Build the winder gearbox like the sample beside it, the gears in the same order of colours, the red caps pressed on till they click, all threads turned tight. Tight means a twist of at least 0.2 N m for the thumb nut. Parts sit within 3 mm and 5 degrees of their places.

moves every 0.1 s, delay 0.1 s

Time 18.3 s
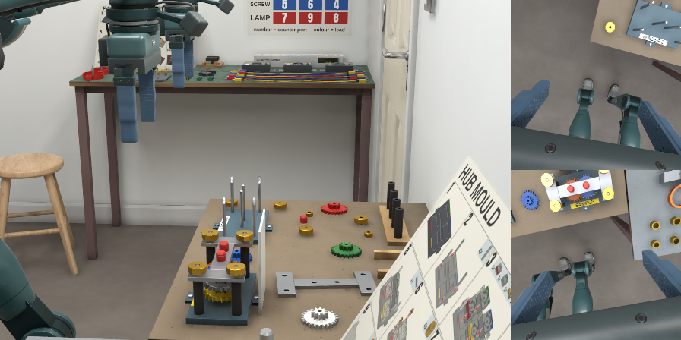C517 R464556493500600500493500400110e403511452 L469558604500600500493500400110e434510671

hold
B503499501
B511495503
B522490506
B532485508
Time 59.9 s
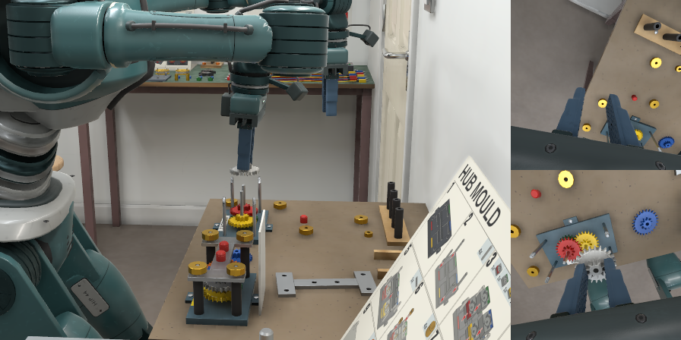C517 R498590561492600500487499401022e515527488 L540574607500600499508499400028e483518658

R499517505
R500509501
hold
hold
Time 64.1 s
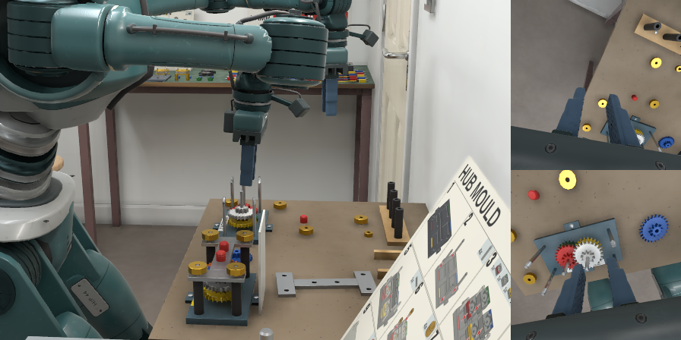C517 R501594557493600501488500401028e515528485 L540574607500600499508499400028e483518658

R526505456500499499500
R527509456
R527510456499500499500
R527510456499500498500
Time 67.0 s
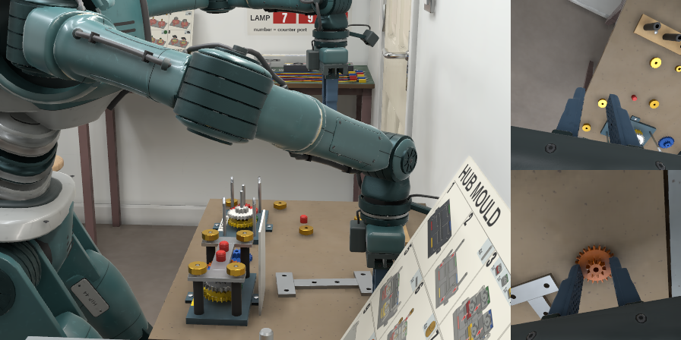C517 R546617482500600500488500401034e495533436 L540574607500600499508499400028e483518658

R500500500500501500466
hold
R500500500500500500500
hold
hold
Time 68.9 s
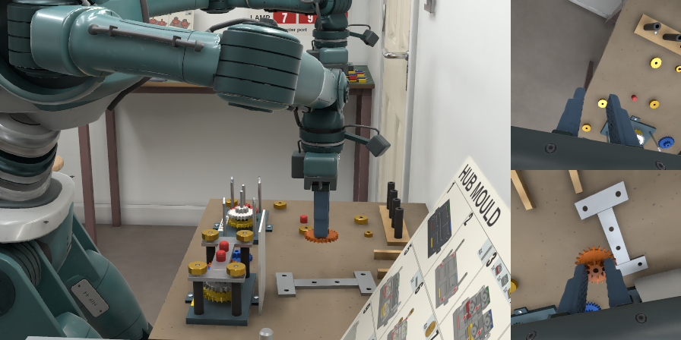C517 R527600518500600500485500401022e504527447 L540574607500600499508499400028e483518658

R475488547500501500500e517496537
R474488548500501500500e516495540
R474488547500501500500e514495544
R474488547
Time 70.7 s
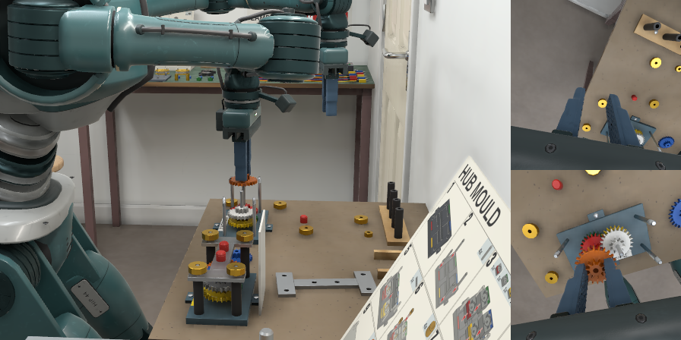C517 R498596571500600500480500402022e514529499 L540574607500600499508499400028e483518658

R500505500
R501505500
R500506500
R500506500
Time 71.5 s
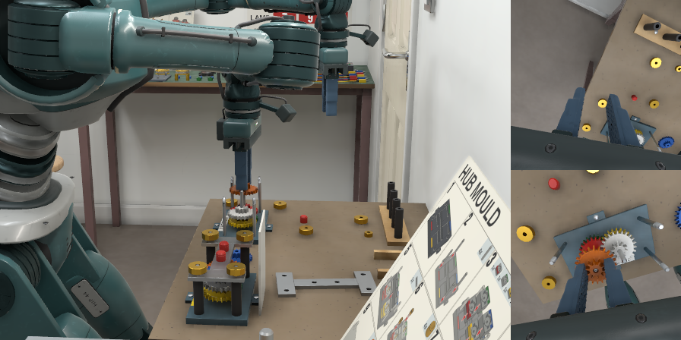C517 R498601571500600500480500402022e514532500 L540574607500600499508499400028e483518658

R500506500
R500505500
R500505500
R500506500
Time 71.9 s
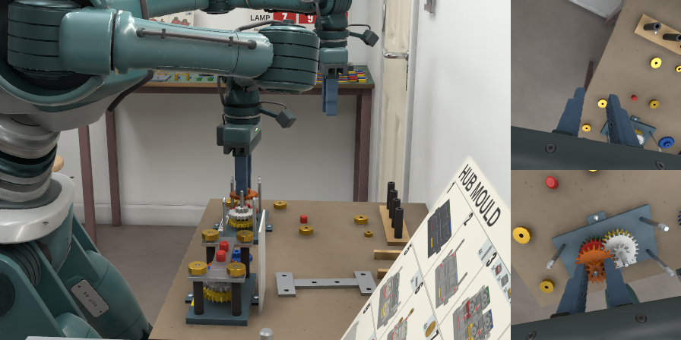C517 R498604571500600500480500402022e514533500 L540574607500600499508499400028e483518658

R500506500
R500505500
R500505500
R500504500
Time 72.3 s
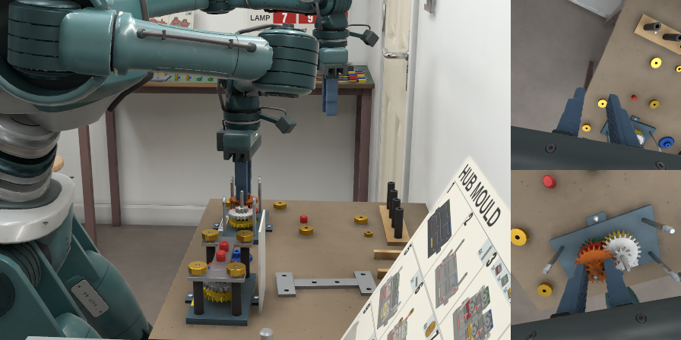C517 R498606571500600500480500402022e513534500 L540574607500600499508499400028e483518658

R500503500
R500501500500500500510
R500500500500500500506
hold
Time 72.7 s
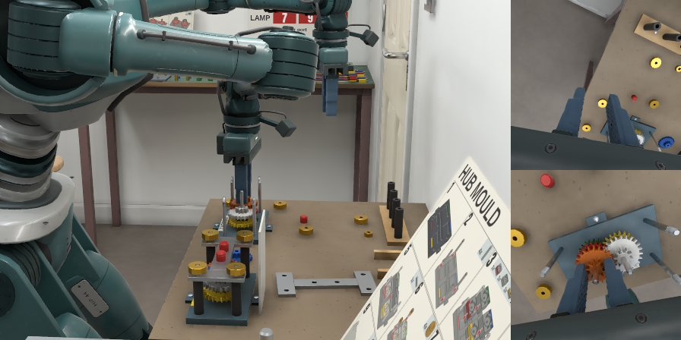C517 R498607571500600500480500402023e513535500 L540574607500600499508499400028e483518658

hold
hold
hold
R500493500
R500484499
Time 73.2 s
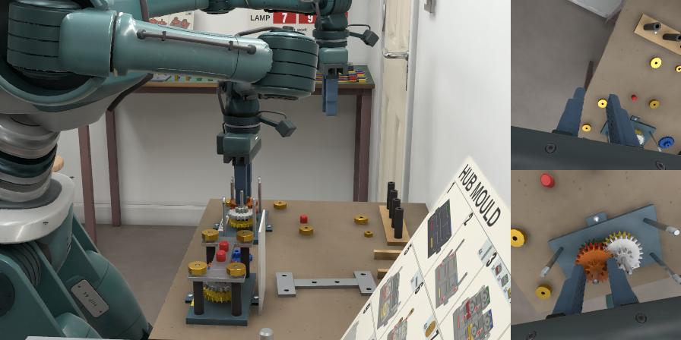C517 R498607571500600500480500402028e514534500 L540574607500600499508499400028e483518658

R500471497
R499463492500500500506
R498470477500502500500
R498485460499504500500
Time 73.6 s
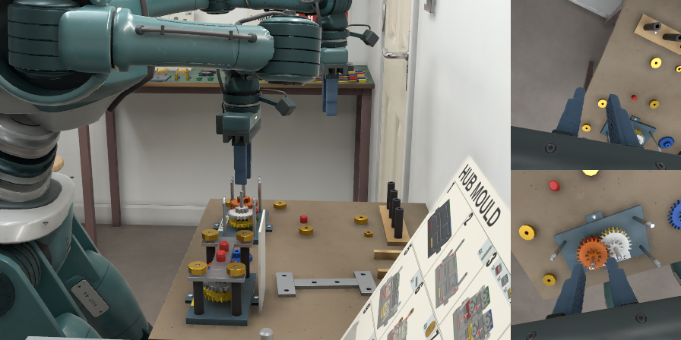C517 R498595570500600500480500402030e515528498 L540574607500600499508499400028e483518658

R497498451500505500500
R496508449500505500500
R496513449499505501500
R497515452499505501500
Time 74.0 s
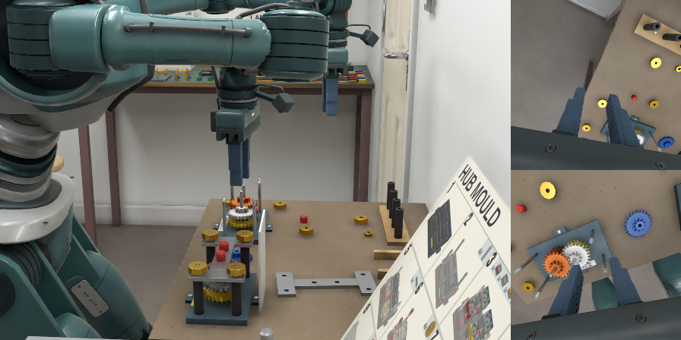C517 R497593550501600500474500404034e515526478 L540574607500600499508499400028e483518658

R497522461500504500500
R498528474500502500500
R499525486499501500500
R500517495
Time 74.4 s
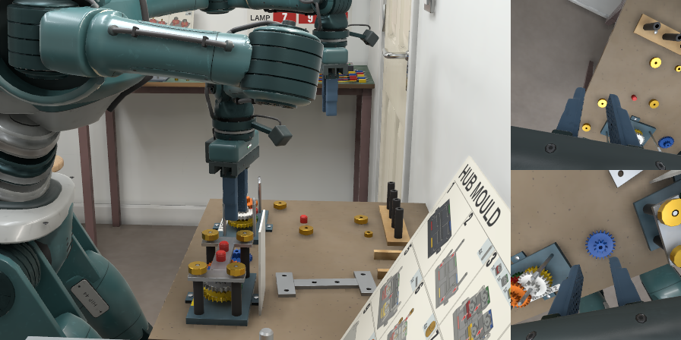C517 R495604532500600500468500405034e510532461 L540574607500600499508499400028e483518658

R500509499
hold
hold
hold
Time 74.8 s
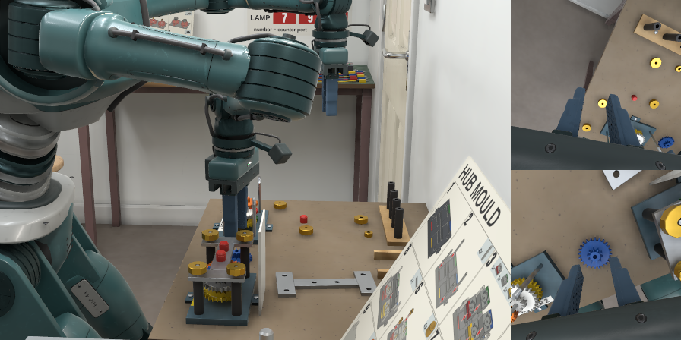C517 R495607531500600500468500405034e510533461 L540574607500600499508499400028e483518658

R500504501
R500510501
R500517500
R501520500
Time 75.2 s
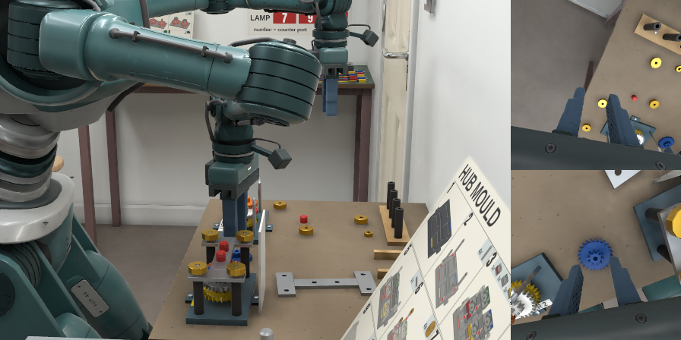C517 R495612532500600499468499405034e510535462 L540574607500600499508499400028e483518658

R501518500
R500512500
R500506500
hold
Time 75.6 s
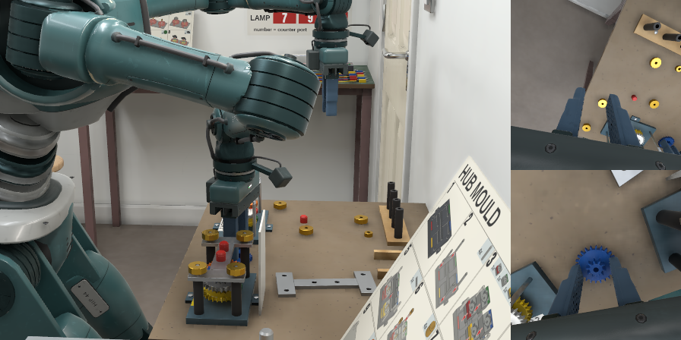C517 R495617532500600499468500405034e510539462 L540574607500600499508499400028e483518658

R500500500
R500500500500500500466
hold
hold
hold
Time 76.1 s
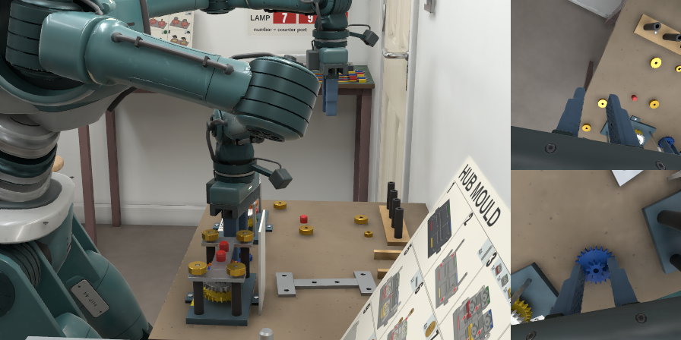C517 R495617532500600499468500405025e510539462 L540574607500600499508499400028e483518658

hold
hold
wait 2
R500494500
R500486500
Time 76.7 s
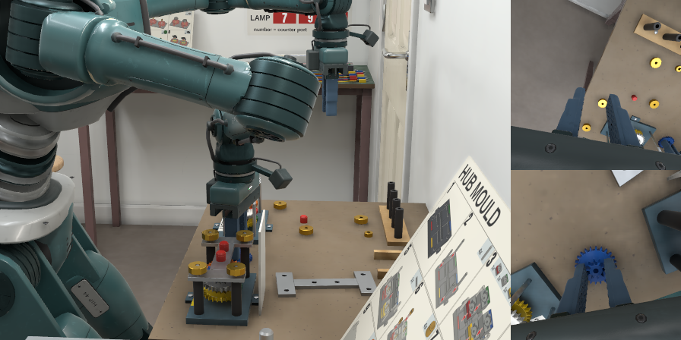C517 R496616532500600500468500405022e510538462 L540574607500600499508499400028e483518658

R500474500
R500463502e503476498
R500459509500498500500e505475506
R501461519500497500500e507478517
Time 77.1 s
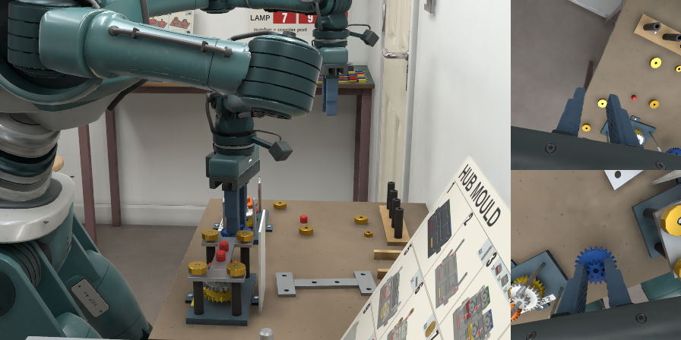C517 R496602533500600500469500405022e511529462 L540574607500600499508499400028e483518658

R502471531500493500500e510483529
R502482541500489500500e510491542 Le501500499
R502489546500488500500
R503493545500489500500
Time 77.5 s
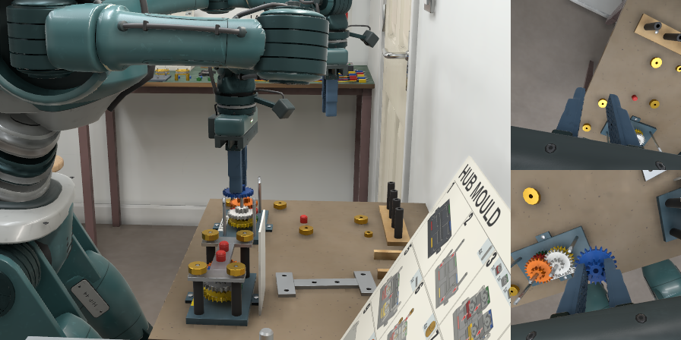C517 R496592548500600500481500402022e514525474 L540574607500600499508499400028e483518658

R502502537500492500500
R502508528501494500500
R501512515501496500500
R500512505
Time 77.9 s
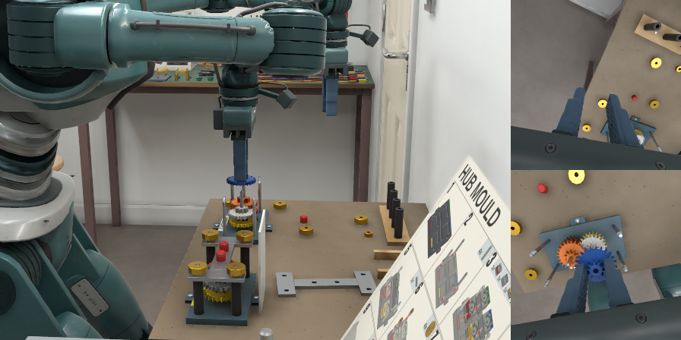C517 R497595563500600499493499400022e515527491 L540574607500600499508499400028e483517658

R500507501
hold
hold
R500501500
R501503500
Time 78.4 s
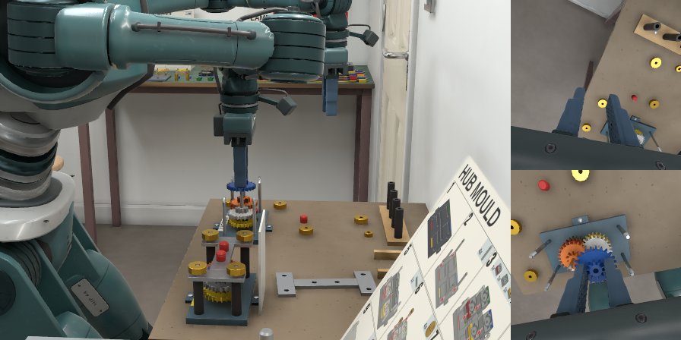C517 R497597563500600500493500400022e515528491 L540574607500600499508499400028e483517658

R501504500
R500505500
R500505500
R500506500
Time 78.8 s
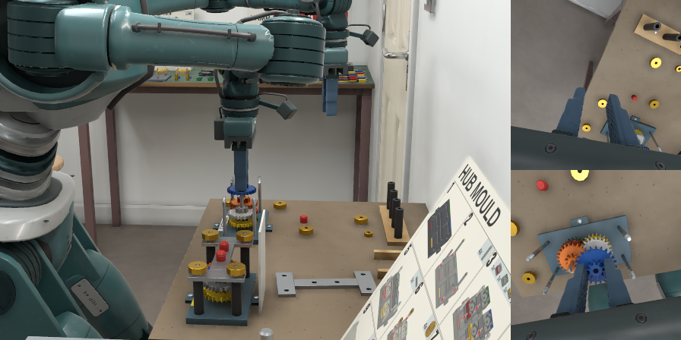C517 R497599563500600500493500400022e515529492 L540574607500600499508499400028e483517658

R500506500
R500505500
R500505500
R500506500
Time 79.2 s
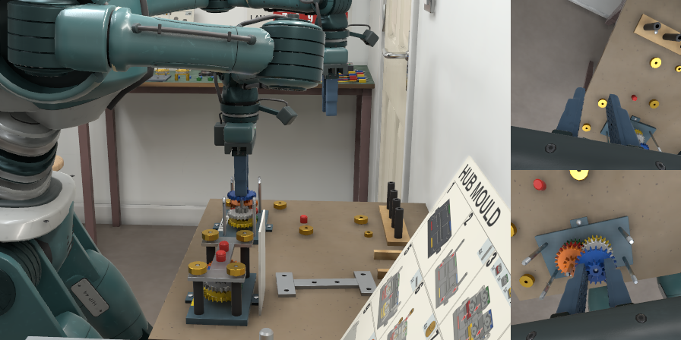C517 R497601563500600500493500400022e515530492 L540574607500600499508499400028e483517658

R500506500
R500505500
R500505500
R500505500
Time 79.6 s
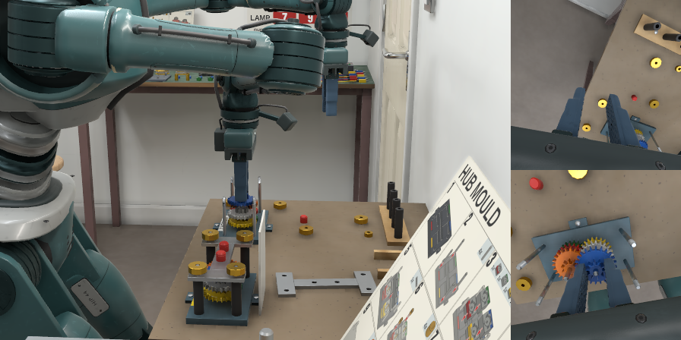C517 R497603563500600500493500400022e515531492 L540574607500600499508499400028e483517658

R500506500
R500505500
hold
R500501500500500500510
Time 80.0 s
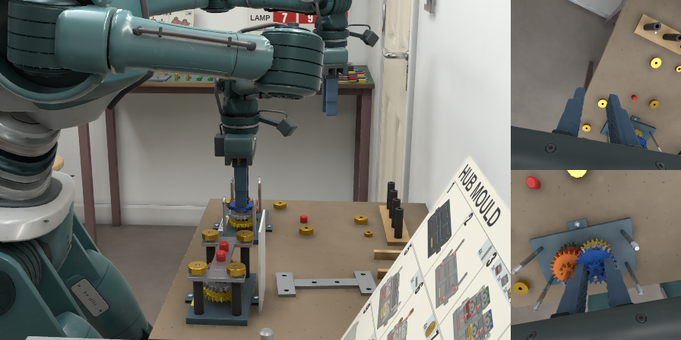C517 R497606563500600500493500400022e515533492 L540574607500600499508499400028e483517658

R500501500500500500506
hold
hold
hold
hold
